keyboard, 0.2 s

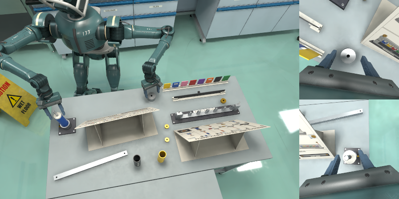R -470 997 444, 19 87 -46, -92 -1 -40, 57. L 50 1099 649, 12 96 -24, -88 -1 -47, 76. Base. Camera 1170, 3 88 48, 100 -3 0

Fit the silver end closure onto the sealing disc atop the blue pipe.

R> a2 r16 w6 q1 L> a2 f12 w2
